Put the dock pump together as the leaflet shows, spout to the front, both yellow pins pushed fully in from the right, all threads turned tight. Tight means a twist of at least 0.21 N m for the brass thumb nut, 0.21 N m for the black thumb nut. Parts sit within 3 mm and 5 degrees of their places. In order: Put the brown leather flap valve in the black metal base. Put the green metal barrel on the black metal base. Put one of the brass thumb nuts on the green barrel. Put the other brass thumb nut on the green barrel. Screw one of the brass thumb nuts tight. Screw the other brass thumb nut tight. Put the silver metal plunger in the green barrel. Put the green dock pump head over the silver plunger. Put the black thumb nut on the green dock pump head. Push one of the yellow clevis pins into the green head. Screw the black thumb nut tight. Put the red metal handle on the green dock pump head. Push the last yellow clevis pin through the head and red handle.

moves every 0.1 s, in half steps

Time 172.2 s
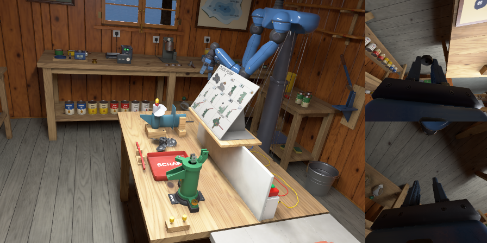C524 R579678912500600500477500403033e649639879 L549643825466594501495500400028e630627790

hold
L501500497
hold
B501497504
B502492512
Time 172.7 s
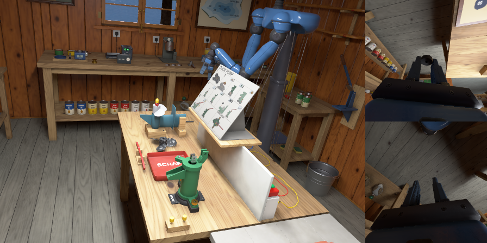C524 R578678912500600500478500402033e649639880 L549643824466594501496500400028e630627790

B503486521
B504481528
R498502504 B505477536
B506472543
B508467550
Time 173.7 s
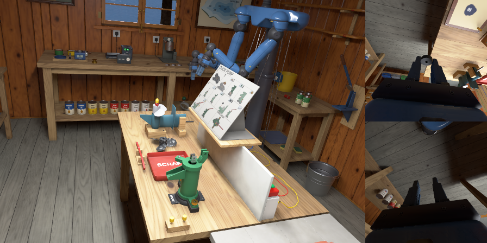C524 R535678897500600500517500401033e615639894 L542643805468594488534500406028e630627804

B514450578
B514449579
B514449581
B514449581
B514449580
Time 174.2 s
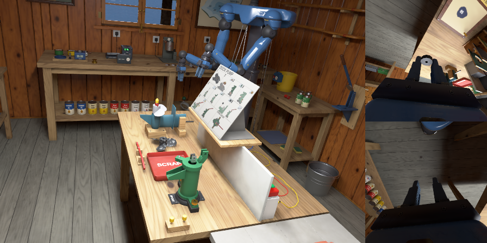C524 R506678875500600500546500411033e584639896 L541643789473594479561500421028e626627815

B514451578
B513453575
B512454572
B511456568
B510460563
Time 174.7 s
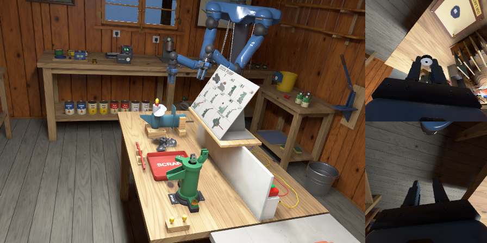C524 R487678847500600500569500428033e556639889 L545643775480594472581500441028e619627823

B509464558
B508467552
B507471545
B506476537
B504482529
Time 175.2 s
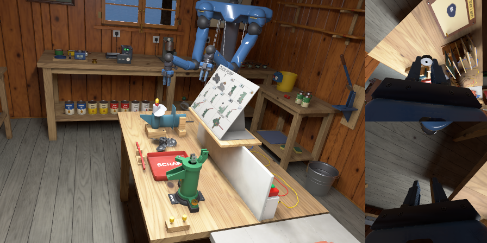C524 R480678827500600500581500441033e539639880 L549643766485594469590500456028e613627827

B503486521
B502491513
B500496506
hold
B500498501
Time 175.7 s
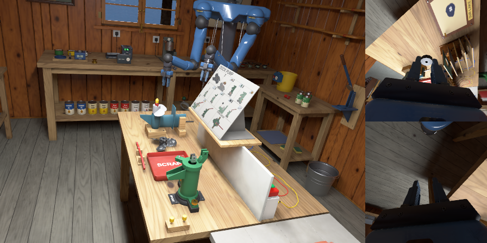C524 R479678824500600500583500444033e535639877 L550643765486594469591500459028e612627828

B500495503
B500492505
B499490506
B499487507
B499485508
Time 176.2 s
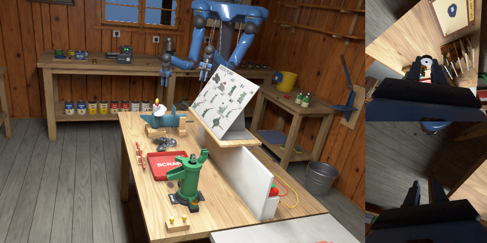C524 R476678823500600500584500446033e531639878 L548643765487594468592500461028e609627830

B499484509
B499483511
B499481512
B499478513
B499476514
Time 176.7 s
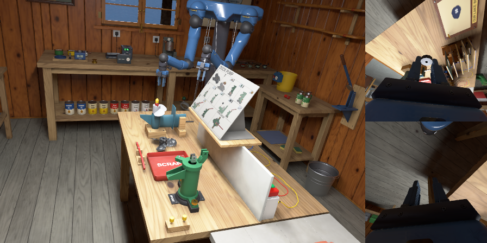C524 R469678820500600500586500449033e522639878 L544643766488594468594500466028e601627833

B499474516
B499472517
B498470518
B498469519
B498467520
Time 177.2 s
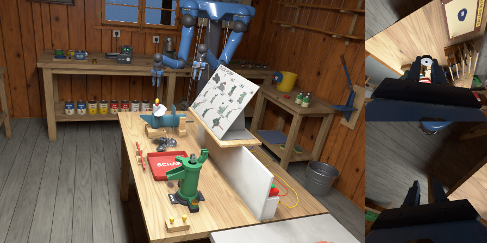C524 R458678816500600500590500455033e508639877 L537643767491594467596500472028e590627838

B499465521
B499463522
B498461523
B498460524
B498459525
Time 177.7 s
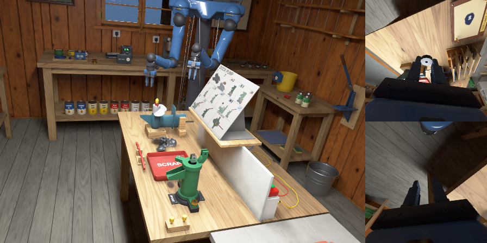C524 R445678809500600500593500464033e489639875 L527643768494594466598500481028e575627843

B498457526
B498455527
B499454528
B499453528
B498452529
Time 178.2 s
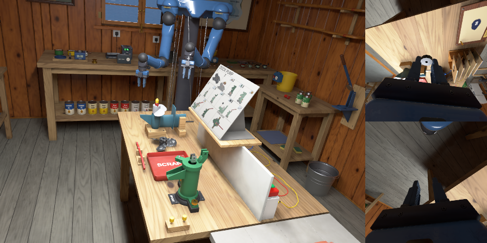C524 R430678800500600500596500474033e467639870 L516643768497594466600500491028e556627847

B498450530
B498449530
B498449531
B498448532
B498447532
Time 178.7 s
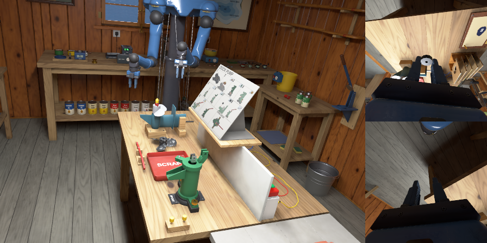C524 R414678788500600500599500486033e443639861 L504643766501594466600500504028e534627849

B498446532
B498445533
B498444534
B498443534
B498443534
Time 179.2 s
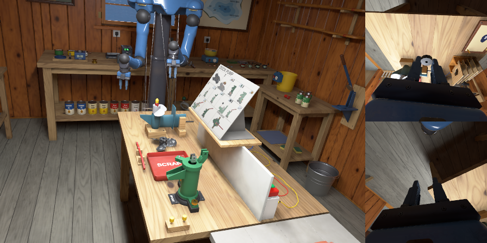C524 R399678772500600500600500498033e418639849 L490643762506594466599500516028e509627849

B498443534
B498443535
B498442535
B498442535
B498442535
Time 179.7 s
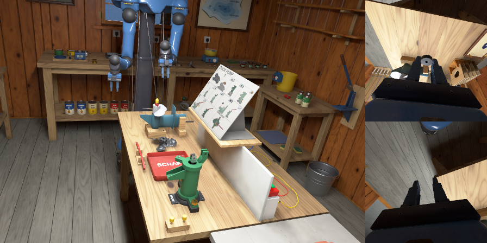C524 R385678754500600500599500512033e394639833 L478643757510594467596500530028e485627845

B498442535
B498442535
B498442535
B498442535
B498442535
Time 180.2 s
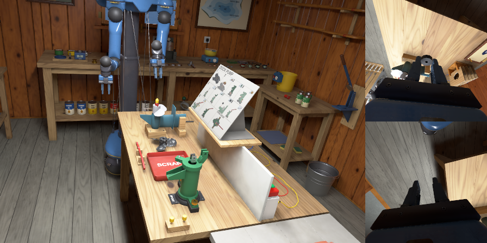C524 R374678735500600500597500525033e372639814 L465643750515594469591500542028e460627838

B498443534
B498443534
B498444534
B498444533
B498445533
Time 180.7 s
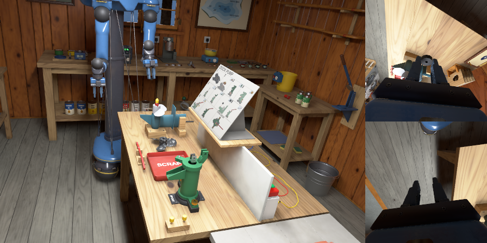C524 R366678714500600500593500538033e354639793 L454643741518594471584500554028e438627828

B498446533
B498447532
B498447531
B498448531
B498450531
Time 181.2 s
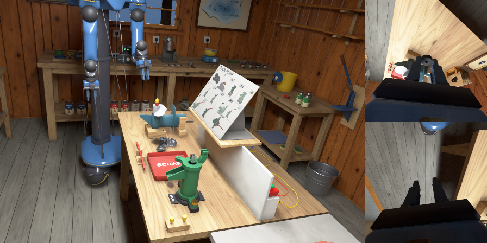C524 R361678694500600500587500549033e339639770 L445643732522594474577500564028e418627816

B498451530
B498452529
B498453528
B499454527
B499455527
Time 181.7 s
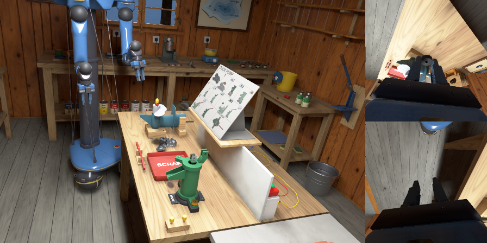C524 R359678676500600500581500558033e328639749 L439643723525594476570500572028e402627803

B498457526
B498459525
B498460524
B498462523
B498464522
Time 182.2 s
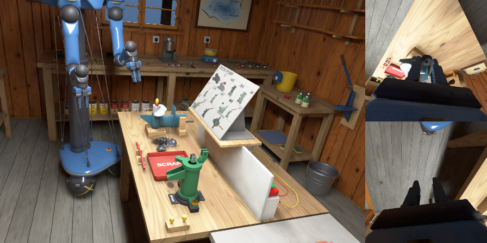C524 R358678661500600500575500566033e321639730 L433643714527594479562500578028e389627791

B499465521
B499467520
B498468519
B498470518
B499472517
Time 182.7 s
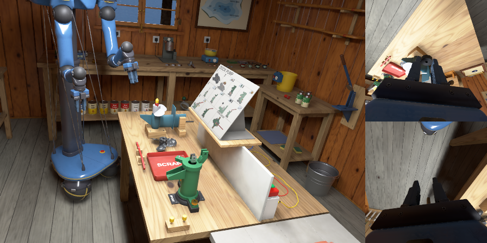C524 R359678648500600500570500571033e317639714 L430643707528594481556500583028e380627780

B499475515
B498477514
B498478513
B499480512
B500482511
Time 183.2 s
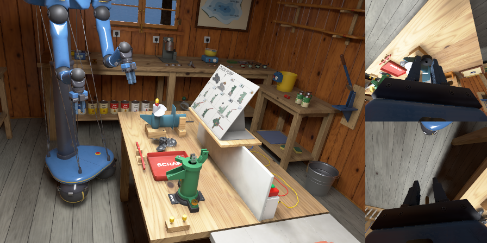C524 R360678640500600500567500575033e314639703 L428643703529594482552500585028e374627772

B499484510
B499486508
B499489507
B500491506
B500493504
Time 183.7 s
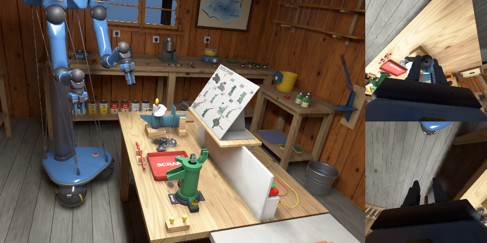C524 R361678635500600500564500576033e313639697 L427643700530594483550500587028e370627768

B500495503
B499497502
hold
B500498500
B501496501
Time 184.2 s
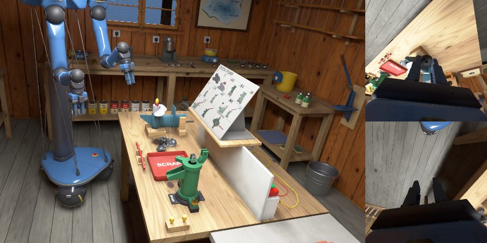C524 R361678634500600500564500577033e313639695 L426643699530594483549500587028e370627767

B501493503
B501490504
B501487505
B501485507
B502483508
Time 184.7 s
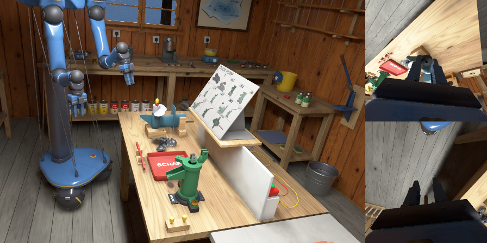C524 R362678629500600500562500578033e313639690 L426643695530594484547500588028e368627762

B502480508
B502478509
B502476511
B503473512
B503470512
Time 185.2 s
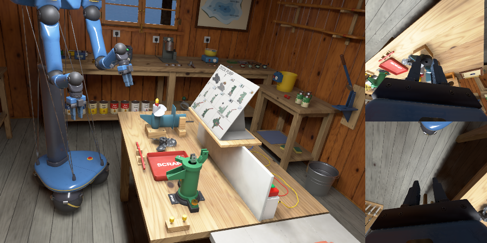C524 R364678618500600500559500580033e312639677 L425643687531594485544500590028e365627752

B503468513
B503466514
B504464516
B504462517
B504460517
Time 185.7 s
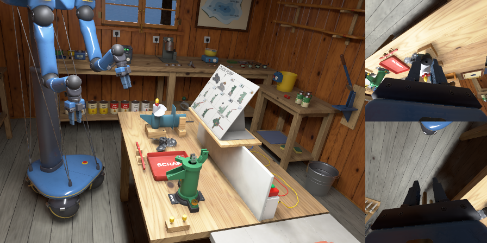C524 R368678602500600500554500584033e313639659 L425643675532594487539500592028e361627736

B504458518
B505456519
B505454520
B505452520
B505451521
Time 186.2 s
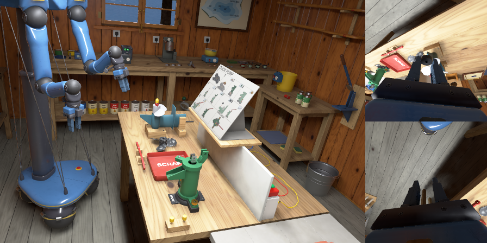C524 R373678582500600500548500588033e314639635 L425643659533594489532500595028e357627716

B506449522
B506447522
B506446523
B506445524
B506444524
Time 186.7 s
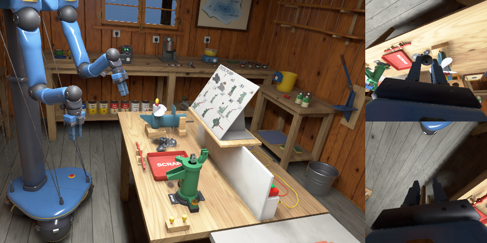C524 R383678560500600500540500592033e319639608 L427643641533594492523500597028e354627692

B506442524
B506441525
B507441526
B507440526
B507439526
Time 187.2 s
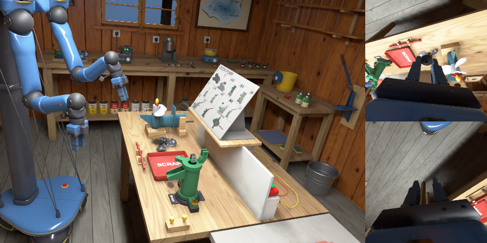C524 R395678536500600500531500595033e327639577 L431643621534594496513500599028e353627664

B507439526
B507439526
B507438526
B507437527
B507437527
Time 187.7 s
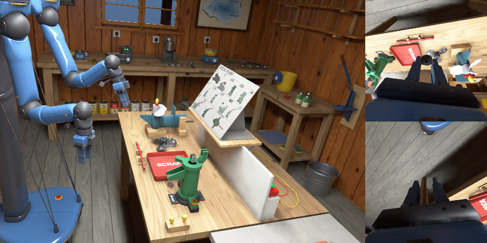C524 R410678512500600500521500598033e338639546 L438643600534594499503500600028e356627636

B507437527
B507437527
B507437527
B507438526
B507438526
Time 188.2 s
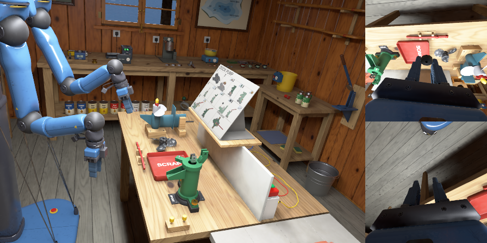C524 R428678490500600500511500599033e353639516 L446643580534594503493500600028e361627607

B507438526
B506439526
B506440526
B507441526
B507441525
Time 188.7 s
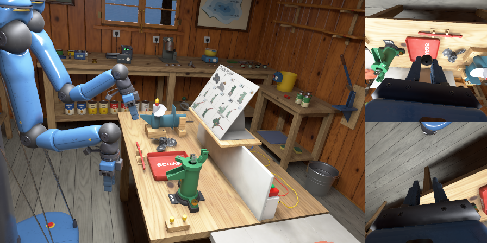C524 R447678470500600500501500600033e370639489 L456643562534594506483500598028e369627580

B506442524
B506444524
B506445524
B506446523
B506447522
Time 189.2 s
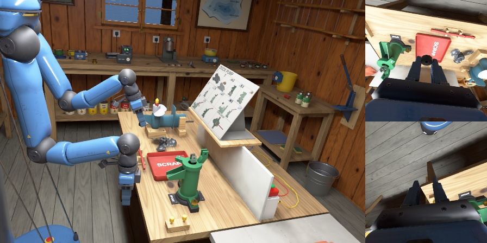C524 R467678454500600500491500600033e388639465 L467643546533594509474500596028e379627556

B506449522
B505451521
B505453520
B505454520
B505455519
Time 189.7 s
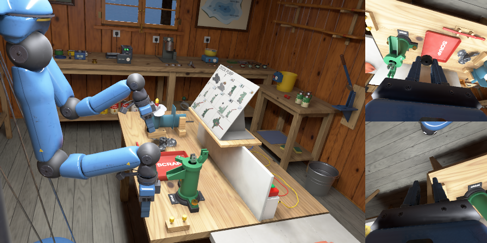C524 R485678441500600500483500599033e406639446 L478643533532594512466500594028e389627536

B504457518
B504460517
B504462517
B504464516
B503466514
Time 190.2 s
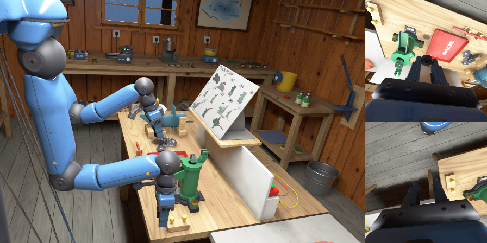C524 R500678432500600500477500597033e421639432 L487643524531594514460500592028e398627520

B503468513
B503471513
B503473512
B502475510
B502478509
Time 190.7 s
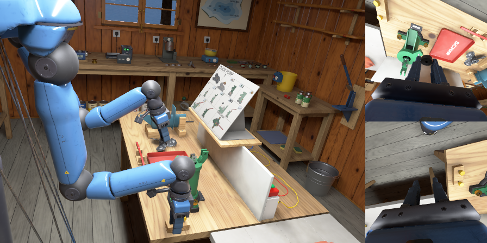C524 R511678426500600500473500596033e433639422 L494643517531594515456500590028e406627509

B502481509
B502483508
B501485506
B501487505
B501490504
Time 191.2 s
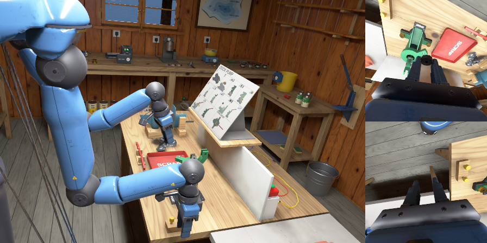C524 R517678423500600500470500595033e439639416 L498643514530594516454500589028e410627503

B501493503
B500496502
hold
hold
hold
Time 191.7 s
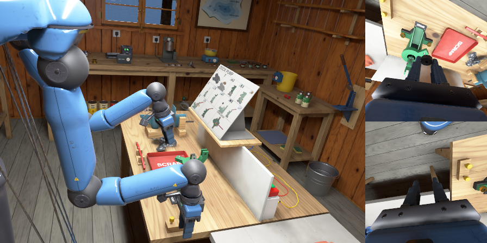C524 R518678423500600500470500595033e441639415 L499643513530594516453500588028e411627502

hold
hold
hold
B504495500
B511488500
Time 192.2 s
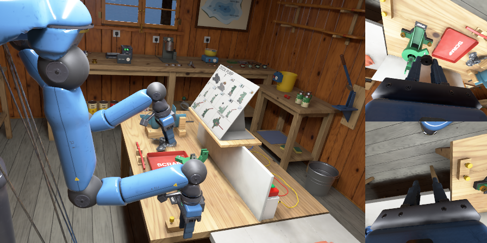C524 R519677423500600500470500595033e442639415 L500643513531594516453500588028e412627501

B516483500
B515485500
B508492500
hold
hold
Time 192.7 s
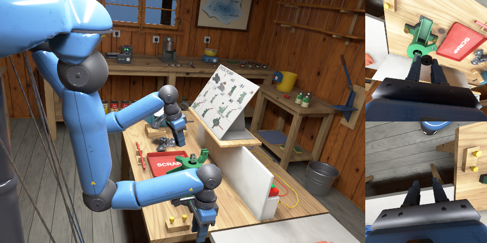C524 R529679421499600500470500595033e450639414 L509644512529594516453499588028e420627500

hold
hold
hold
hold
hold
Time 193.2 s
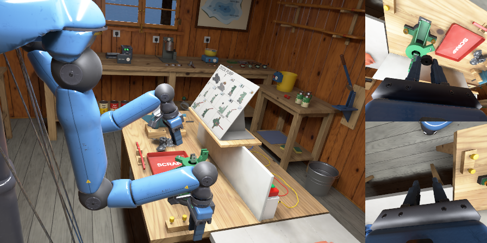C524 R527678422500600500470500595033e449639414 L507643512530594516453500588028e420627500

hold
hold
R482502527 L505518518499490498500
R473512554 L518538534499480498500
R468518571 L523542538500478500500
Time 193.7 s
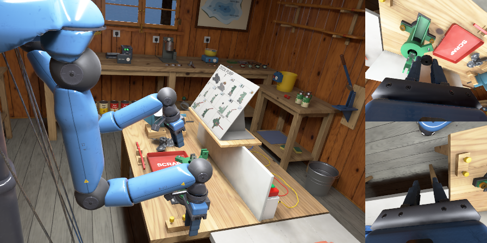C524 R523680429500600500470500595033e447639414 L509648517529594518445500583028e420627501

R466520580 L521536532502480499500
R463522585 L512522518
R460520584 L501506504499496498500
R457520584
R459518580 L497498499500500500500
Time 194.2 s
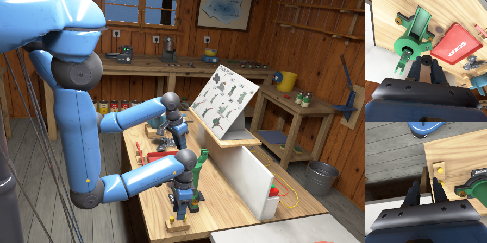C524 R512685452500600499470501595033e443639415 L512652520528594521439501579028e421626502

R468516564
R479512548
R489506527
hold
L499498498
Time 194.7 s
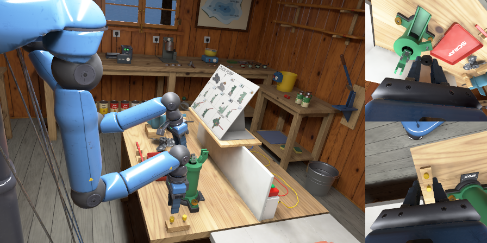C524 R508688461500600500470500595033e443639415 L512652520528594521439501579028e421626502

hold
hold
hold
hold
hold
hold
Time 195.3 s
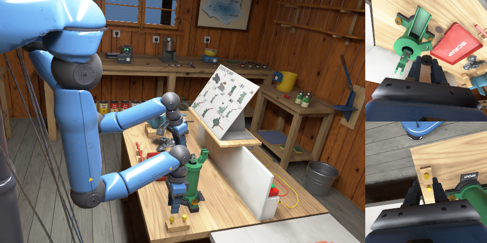C524 R508688461500600500470500595033e443639415 L512652520528594521439501579028e421626502

L502498499
hold
hold
hold
R501520502 L500518500
R502540503 L500536500
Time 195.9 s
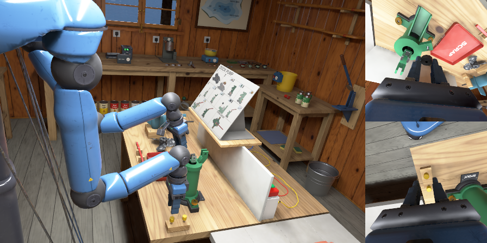C524 R508689461500600500470500595033e443639415 L512654520528594521439501579028e421626502

R501546502 L500538500
R500544500 L502530499
R500540500 L502520499
R500534500499500498466 L500512500
R500520500 L498506501
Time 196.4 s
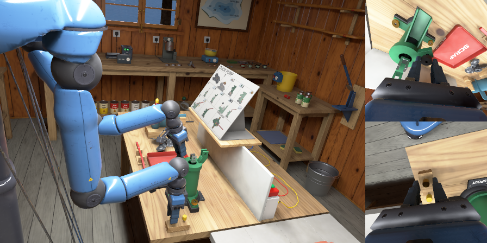C524 R508701461500600499470501595033e443639415 L512661520528594521439501579028e419627502

L498506501501500502500
hold
hold
hold
R500496500
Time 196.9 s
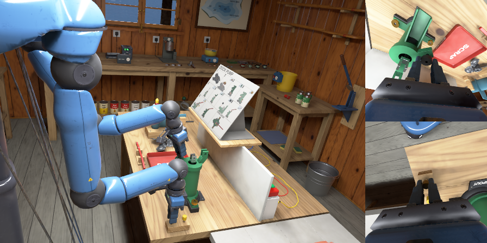C524 R508702461500600499470501595016e443639415 L512661520528594521439500579028e419627502

R501472502501500502500
R503448505503504505500
R510444515509516518500
R520450527515528531500
R530458538523536538500
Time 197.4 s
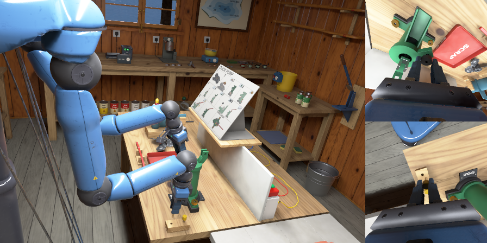C524 R510690464488599507482491598016e449638419 L512661520528594521439500579028e419627502

R536464543529540541500
R539464544532540541500
R538462542532540541500
R538458540533538543500
R538454535533536546500
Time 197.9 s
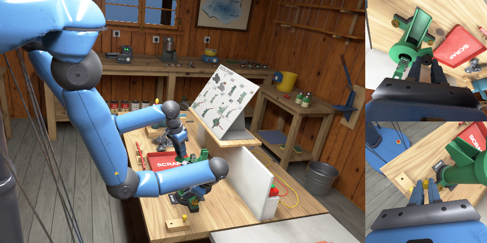C524 R520680476461581544527464589016e468634423 L512661520528594521439500579028e419627502

R538450532529534548500
R539448530528532549500
R539448527527530552500
R539448527525528553500
R540448528523530552500
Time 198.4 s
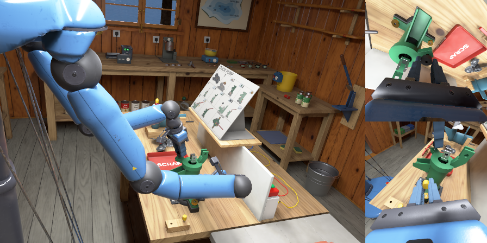C524 R531666484448542575569468565016e485627423 L512661520528594521439500579028e419627502

R541452530523532552500
R542458535521534551500
R541464537521536546500
R535474532516532535500
R525486524512524526500
